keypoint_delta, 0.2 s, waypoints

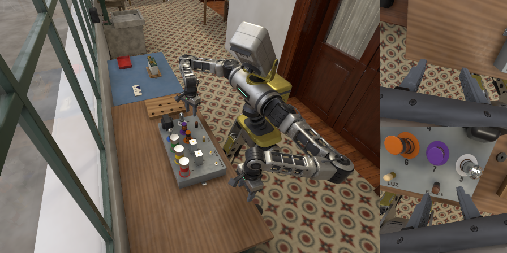R -10 844 1020, 0 100 -1, -72 1 70, 46. L 206 813 480, 0 100 0, -33 0 95, 60. Base. Camera 1020, -1 69 73, 100 2 0

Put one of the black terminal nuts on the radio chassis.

R475498529511501521485499484 L500500500
